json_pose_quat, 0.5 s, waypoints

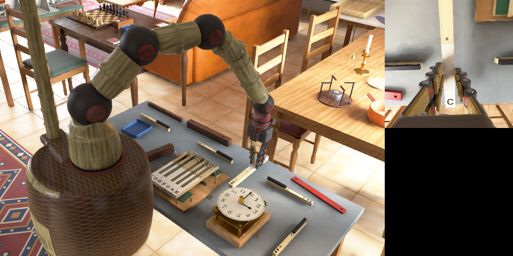R 682 -126 73, 0 0 -100, -15 99 0, 22. Base. Camera -385 -969 1095, 54 64 -54, 77 -64 2
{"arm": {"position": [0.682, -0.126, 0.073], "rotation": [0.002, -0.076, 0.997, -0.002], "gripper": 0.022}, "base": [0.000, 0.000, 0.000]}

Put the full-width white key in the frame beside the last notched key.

{"arm": {"position": [0.631, -0.114, 0.163], "rotation": [0.001, -0.167, 0.986, 0.000], "gripper": 0.000}}
